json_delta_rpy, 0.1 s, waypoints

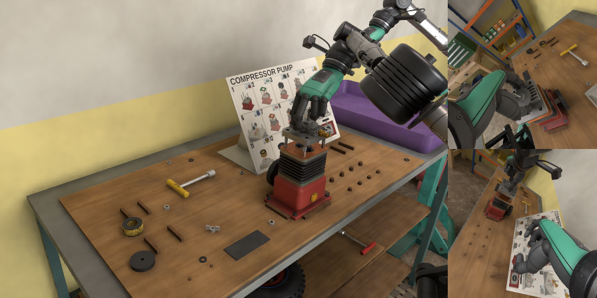R 413 -348 286, 0 0 -100, 65 76 0, 26, tips 16 18 107, 16 76 108, 6 43 74, -10 41 66, -21 39 60. L 489 -63 231, 5 1 -100, -38 -93 -2, 36, tips 15 -20 124, 24 -70 126, 6 -71 125, -10 -43 56, -22 -42 51. Base. Camera 316 754 578, 38 -80 -46, -90 -43 1

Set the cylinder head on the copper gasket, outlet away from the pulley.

{"right": {"position": {"x": -0.4, "y": 0.5, "z": 0.5}, "rotation": {"roll": 0.0, "pitch": -0.1, "yaw": 0.4}, "thumb": {"thumb_x": 0.8, "thumb_y": -0.4, "thumb_z": 0.0}, "middle": {"middle_x": 0.0, "middle_y": -0.3, "middle_z": -0.2}, "ring": {"ring_x": 0.0, "ring_y": 0.0, "ring_z": 0.2}, "little": {"little_x": 0.2, "little_y": 0.2, "little_z": -0.3}}, "left": {"position": {"x": 0.0, "y": 0.0, "z": -6.0}, "grip": 0.23, "thumb": {"thumb_x": 2.4, "thumb_y": -36.4, "thumb_z": -12.1}, "index": {"index_x": -2.5, "index_y": 19.5, "index_z": -5.6}, "middle": {"middle_x": -0.5, "middle_y": 19.4, "middle_z": -7.9}, "ring": {"ring_x": -0.1, "ring_y": -0.2, "ring_z": -0.1}, "little": {"little_x": 0.4, "little_y": 0.0, "little_z": -0.1}}, "base": {"forward": 0.0, "left": -0.3, "turn_left": 0.0}}
